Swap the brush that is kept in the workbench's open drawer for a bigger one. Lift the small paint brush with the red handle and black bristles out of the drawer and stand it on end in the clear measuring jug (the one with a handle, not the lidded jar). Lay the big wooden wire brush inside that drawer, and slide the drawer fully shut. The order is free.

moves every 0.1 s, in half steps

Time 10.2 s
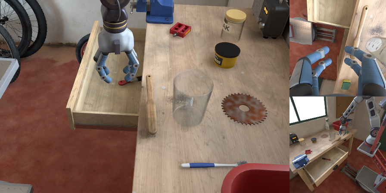C543 R481643427500600500599500513035t518473646i518523646m482523646r482477646e421507412

R482572586503540500500
R483574584502540501500i500507501m500507501
R484572585500540500500
R484572585501540498500
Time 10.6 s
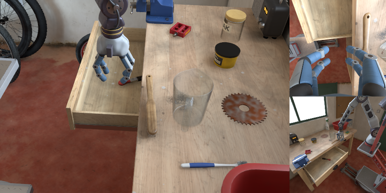C543 R477659445500600500599500484044t518470647i518530647m482530647r482470647e430514424

R484574585501540498500
R487574585503540500500
R489572586502540501500
R489572586500540500500
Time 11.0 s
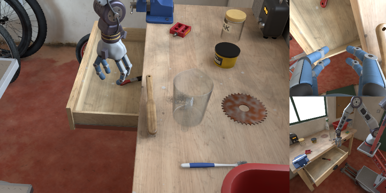C543 R474675463500600500590500456044t518470647i518530647m482530647r482470647e437525439

R490574588501540498500
R493574587503540500500
R496572587503540500500
R499572587500540500500
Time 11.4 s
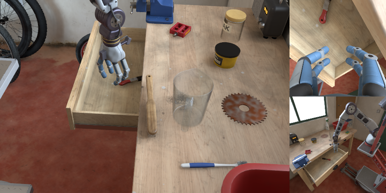C543 R472690482500600500573500432044t518470647i518530647m482530647r482470647e441539454

R503574585500540500500
R508574584500540500500
R512572583503538500500
R516566575503528500500
